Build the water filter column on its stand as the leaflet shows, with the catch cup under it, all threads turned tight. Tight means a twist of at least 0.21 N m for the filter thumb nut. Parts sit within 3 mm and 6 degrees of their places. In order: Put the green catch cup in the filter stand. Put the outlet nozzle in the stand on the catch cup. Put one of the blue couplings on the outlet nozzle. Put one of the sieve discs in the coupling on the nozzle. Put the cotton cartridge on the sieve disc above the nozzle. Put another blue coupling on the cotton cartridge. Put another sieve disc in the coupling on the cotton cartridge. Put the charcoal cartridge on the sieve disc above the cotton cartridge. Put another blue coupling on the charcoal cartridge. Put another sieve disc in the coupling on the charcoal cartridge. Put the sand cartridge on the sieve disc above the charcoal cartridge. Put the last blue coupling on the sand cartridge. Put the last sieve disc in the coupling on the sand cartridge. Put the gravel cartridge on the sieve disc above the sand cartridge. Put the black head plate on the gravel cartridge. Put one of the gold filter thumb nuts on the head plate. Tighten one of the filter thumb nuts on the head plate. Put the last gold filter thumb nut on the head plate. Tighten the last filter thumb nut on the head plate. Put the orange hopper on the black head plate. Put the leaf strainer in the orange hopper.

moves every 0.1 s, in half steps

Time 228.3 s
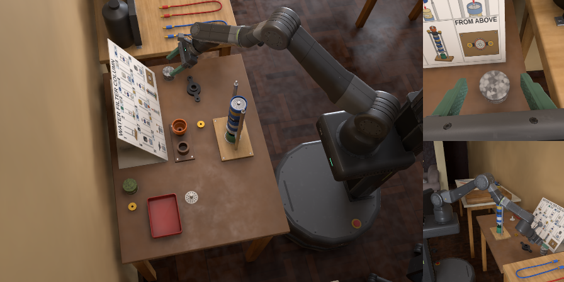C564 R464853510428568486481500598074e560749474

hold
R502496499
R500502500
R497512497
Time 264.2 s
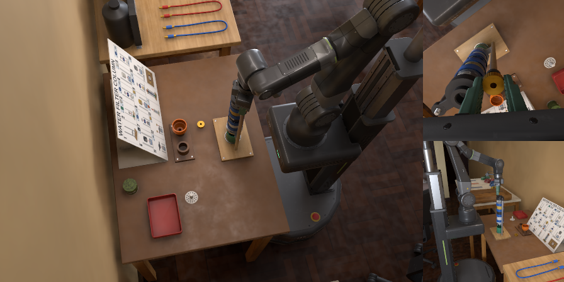C564 R532788423500600500462500408028e612685436

R498502501500606500500
R498502501500608500500
R498502501500608500500
R500502500500606500500
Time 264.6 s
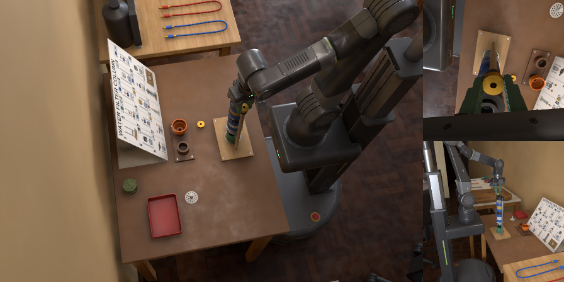C564 R532788423500600500407500463028e612685436

R500502500500606500500
R500502500500606500500
R500502500498606501500
R500502500498606501500
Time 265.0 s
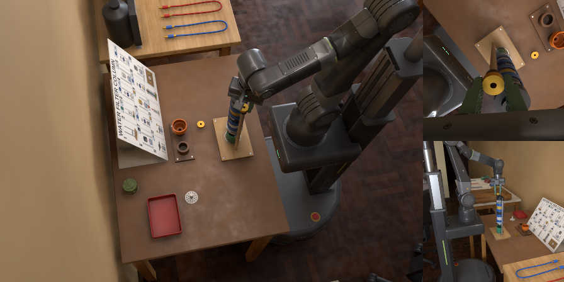C564 R532788423500600500409500541028e612685436

R500502500500608500500
R497502499500600500510
R497502499500562500500
R498502501500522500500
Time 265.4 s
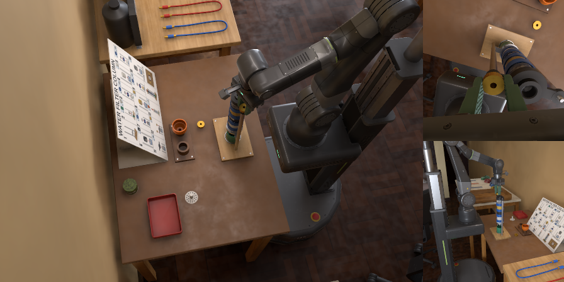C564 R532788423500600500445500584028e612685436

hold
hold
hold
R499500498500494500500
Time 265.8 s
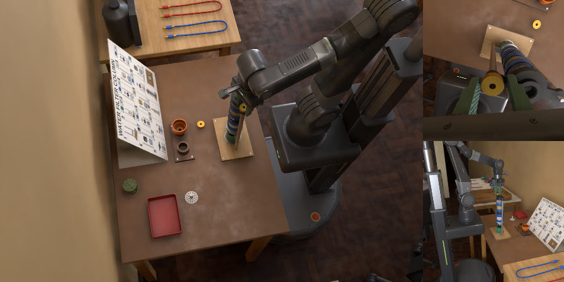C564 R532788423500600500445500584038e612685436

R499500498500458500500
R500500500500418500500
R500500500500400500500
R500500500500396500500
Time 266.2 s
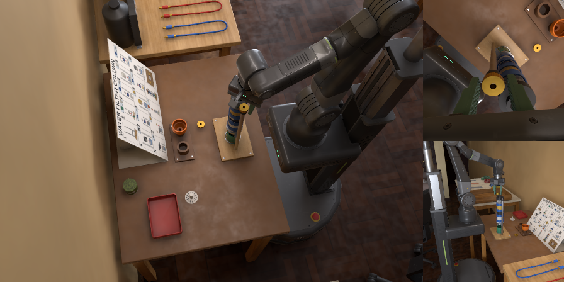C564 R532788423500600500408500538038e612685436

R500500500500396500500
R500498500500396500500
R500498500500396500500
R498500501500396500500
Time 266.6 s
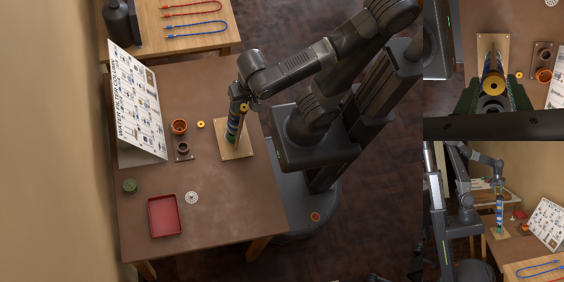C564 R532788423500600500408500462038e612685436

R498500501500396500500
R499500498500396500500
R499500498500396500500
R500500500500396500500
